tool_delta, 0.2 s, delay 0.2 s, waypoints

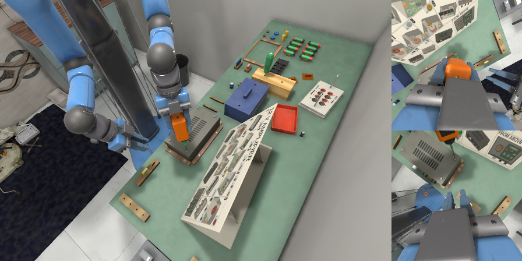R -241 610 352, 52 85 10, 17 2 -99, 19. L -100 538 366, 9 93 -36, -97 0 -25, 46. Base. Camera 780, -8 83 55, 100 9 0

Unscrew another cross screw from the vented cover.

R500501501500500500500 L498500507500499500490 B500499500
